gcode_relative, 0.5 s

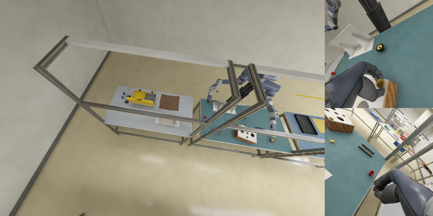R 590 -402 1062, 0 0 -100, 77 64 0, 0, tips 15 43 124, 24 50 125, 6 51 125, -10 41 60, -21 41 55. L 440 470 934, 0 0 -100, 51 86 0, 22, tips 13 -28 125, 25 -64 126, 7 -65 126, -10 -43 56, -22 -42 51. Base. Camera 1860 -453 2566, -39 -26 -88, -65 76 6

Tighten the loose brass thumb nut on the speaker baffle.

T1 G91 G1 X-0.3 Y0.4 Z0.3
T2 G91 G1 X-0.6 Y0.3 Z-0.7 A0.1 B-0.3 C57.0 S27.0
T2 M100 (thumb) 0.2 2.7 0.3
T2 M100 (index) 0.1 -1.9 0.1
T2 M100 (middle) 0.0 -1.7 0.3
